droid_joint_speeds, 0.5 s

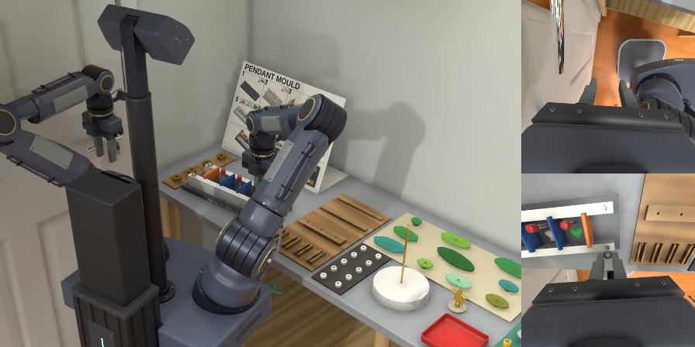R joints -6 40 34 102 -42 65 67, 409 -20 97, 0 0 -100, -9 -100 0, 15. L joints -21 -37 -21 125 -32 91 -1, 182 341 213, 0 0 -100, -9 -100 0, 40. Torso joints 476. Camera -1077 -991 1236, 71 47 -52, 55 -84 0

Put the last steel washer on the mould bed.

[0.00, 0.02, -0.02, 0.02, -0.02, -0.03, 0.01, 1.00, 0.00, 0.00, 0.00, 0.00, 0.00, 0.00, 0.00, 0.63, 0.000]
